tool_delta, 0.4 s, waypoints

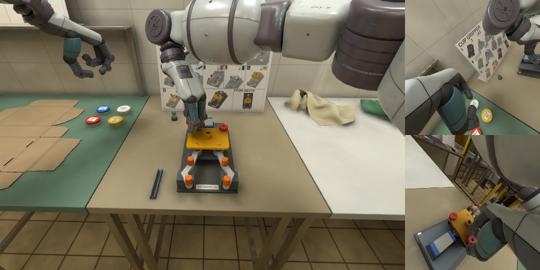R -30 297 458, -1 100 0, 40 0 -92, 19, tips 21 37 153, 34 75 155, 9 78 154. L -322 196 565, 0 100 0, -52 0 -85, 8, tips 24 -38 133, 26 -78 136, 8 -54 93. Base. Camera 391, 0 60 80, 100 0 0

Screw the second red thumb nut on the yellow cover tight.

R500499501500500500482t501515497i498493497m499493497 L500500500500500500499t500500500i500500500m500500500 B500500500
